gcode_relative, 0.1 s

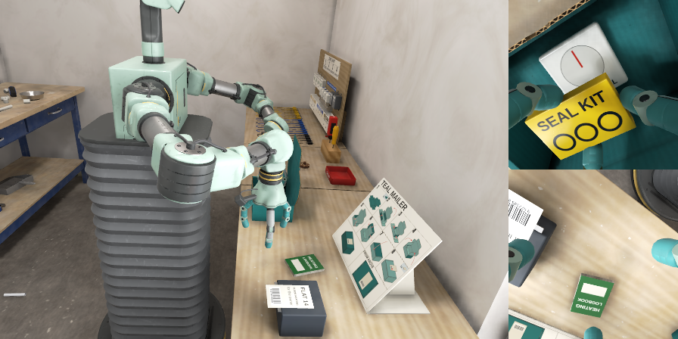R 379 -328 197, 0 0 -100, -5 100 0, 102, tips 0 -59 146, 51 29 146, -51 30 147. L 437 132 99, 0 0 -100, 1 100 0, 52, tips 0 32 146, 30 -18 146, -30 -18 146. Base. Camera 294 -1084 721, 5 91 -42, 100 -3 6

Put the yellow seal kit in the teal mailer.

T1 G91 G1 X7.9 Y3.9 Z-4.5 A0.0 B0.1 C5.0 S104.1
T2 G91 G1 X0.2 Y0.8 Z-10.9 A0.0 B0.0 C0.0 S37.0
